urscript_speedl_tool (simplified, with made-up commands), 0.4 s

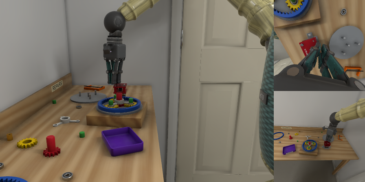R -95 200 963, -3 100 -3, -81 -1 59, 6. Camera 295, 0 25 97, 100 0 0

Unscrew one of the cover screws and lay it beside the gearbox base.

speedl(in_tool([0.000, -0.003, 0.000, 0.00, 0.00, -0.14]), a=5)
rq_move(255)
